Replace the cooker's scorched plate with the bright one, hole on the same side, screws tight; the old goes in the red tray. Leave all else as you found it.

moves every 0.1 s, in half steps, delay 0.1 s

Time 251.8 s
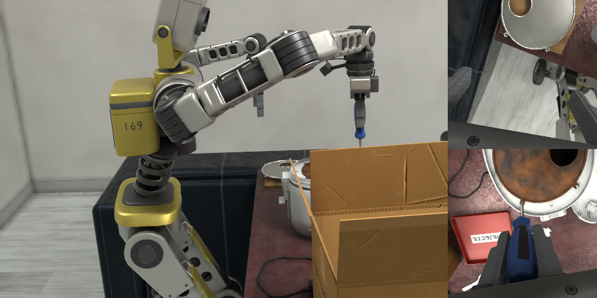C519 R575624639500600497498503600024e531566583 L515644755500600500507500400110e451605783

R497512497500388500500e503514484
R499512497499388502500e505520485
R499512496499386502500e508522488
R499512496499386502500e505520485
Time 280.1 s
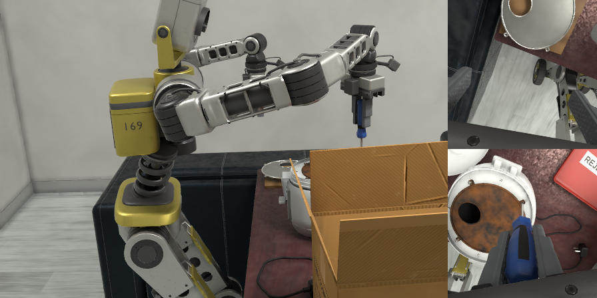C519 R576623638499600503552503415024e535578578 L515644755500600500507500400110e451605783

hold
hold
R501506498500508500500
R501500498499524502500
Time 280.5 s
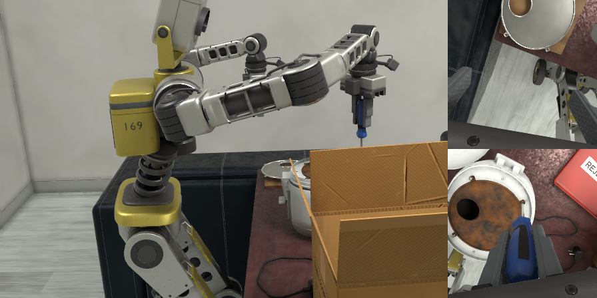C519 R576623638499600502555502416024e535578578 L515644755500600500507500400110e451605783

R501498498499550502500
R500498500499576502500e496486501
R500498500499596502500
R500500500499608504500
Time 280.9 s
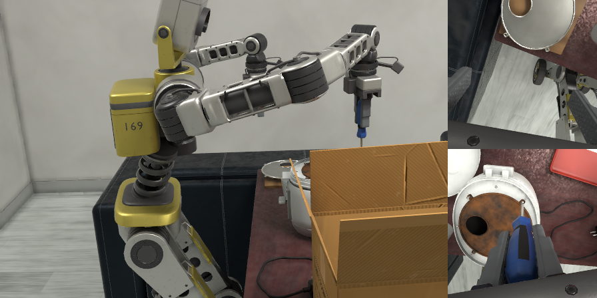C519 R576623638499600502514503401024e534577578 L516644755500600500507500400110e451605783

R501500498497612503500
R501500498497614501500
R500500500497614501500e495482503
R500500500499614504500
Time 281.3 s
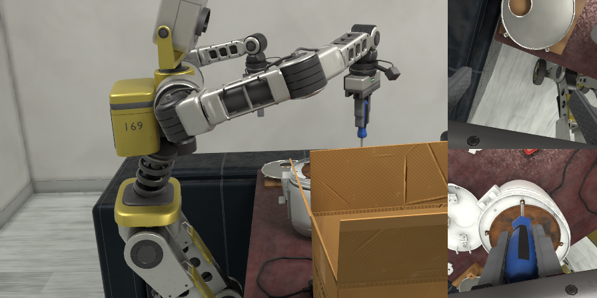C519 R576623637498600502428500431024e533574579 L516644755500600500507500400110e451605783

R500498500497614503500
R499500502497612501500
R499500502497612501500e494480506
R499500502497614503500
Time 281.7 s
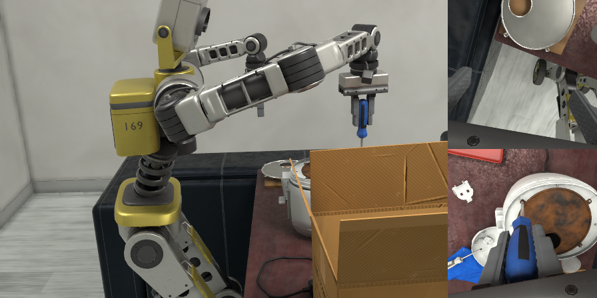C519 R576623638498600502400498497024e533572580 L516644755500600500507500400110e451605783

R501500503496614501500
R500500500496614501500
R500498500497614501500
R499500502497614501500
